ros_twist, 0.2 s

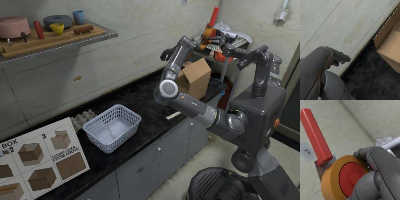R 621 -453 438, 100 7 0, 6 -95 30, 96, tips 15 -11 123, 20 106 123, 3 106 126, -13 103 122, -28 100 105. L 560 73 383, 19 1 -98, -93 33 -18, 96, tips 15 12 123, 21 -101 126, 4 -106 126, -13 -107 122, -27 -102 103. Base. Camera -160 933 934, 58 -56 -60, -69 -73 2

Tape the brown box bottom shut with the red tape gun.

right_twist: {linear: {x: -0.025, y: -0.064, z: -0.066}, angular: {x: 0.16, y: 0.01, z: 0.00}}
right_gripper: {position: 0.086}
right_thumb: {thumb_x: 0.000, thumb_y: 0.000, thumb_z: 0.000}
right_index: {index_x: 0.000, index_y: 0.000, index_z: 0.000}
right_middle: {middle_x: 0.000, middle_y: 0.000, middle_z: 0.000}
right_ring: {ring_x: 0.000, ring_y: 0.000, ring_z: 0.000}
right_little: {little_x: 0.000, little_y: 0.000, little_z: 0.000}
left_twist: {linear: {x: 0.083, y: -0.206, z: 0.007}, angular: {x: -0.03, y: 0.52, z: 0.02}}
left_gripper: {position: 0.096}
left_thumb: {thumb_x: 0.000, thumb_y: 0.000, thumb_z: 0.000}
left_index: {index_x: 0.000, index_y: 0.000, index_z: 0.000}
left_middle: {middle_x: 0.000, middle_y: 0.000, middle_z: 0.000}
left_ring: {ring_x: 0.000, ring_y: 0.000, ring_z: 0.000}
left_little: {little_x: 0.000, little_y: 0.000, little_z: 0.000}
cmd_vel: {linear: {x: 0.000, y: 0.000}, angular: {z: 0.00}}
